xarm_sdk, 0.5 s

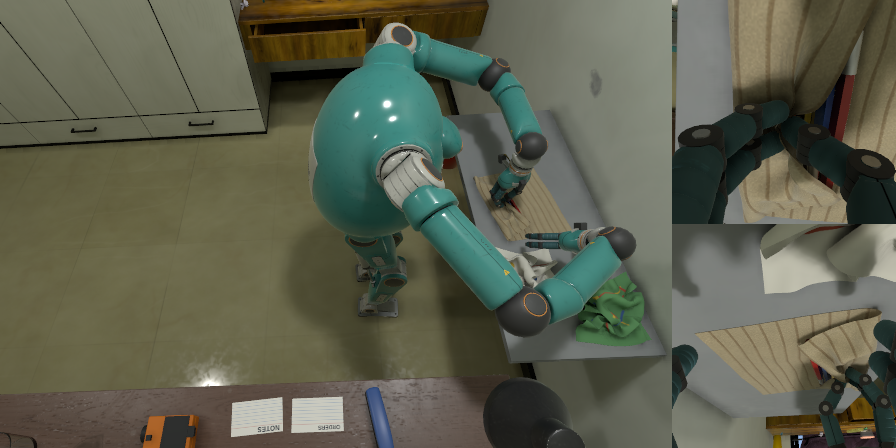R 447 -234 903, -1 53 -85, -100 0 1, 119, tips 0 -69 145, 12 68 147, -12 67 147. L 356 -69 863, -1 -2 -100, 98 22 -1, 0, tips 0 7 146, 12 -5 148, -12 -5 147. Base. Camera -124 -741 1840, -3 53 -85, 100 -2 -5
right.set_servo_cartesian([446.6, -233.7, 902.6, 179.5, 31.9, -90.2])
right.set_gripper_position(803)
right.move_thumb(0.0, -68.8, 145.2)
right.move_index(11.5, 67.5, 146.7)
right.move_middle(-11.5, 67.4, 146.6)
left.set_servo_cartesian([356.1, -68.8, 862.6, -179.4, 0.9, 102.7])
left.set_gripper_position(0)
left.move_thumb(0.0, 6.6, 146.3)
left.move_index(11.5, -5.0, 147.7)
left.move_middle(-11.5, -5.0, 146.8)
base.move(0.0, 0.0, 0.0)

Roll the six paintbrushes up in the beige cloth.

right.set_servo_cartesian([446.7, -233.8, 902.6, 179.5, 31.9, -90.2])
right.set_gripper_position(801)
right.move_thumb(0.0, -68.7, 145.2)
right.move_index(11.5, 67.0, 146.7)
right.move_middle(-11.5, 67.0, 146.4)
left.set_servo_cartesian([357.4, -67.7, 868.4, -179.4, 0.9, 102.6])
left.move_thumb(0.0, -11.8, 136.7)
left.move_index(11.5, 10.5, 140.7)
left.move_middle(-11.5, 8.4, 140.6)
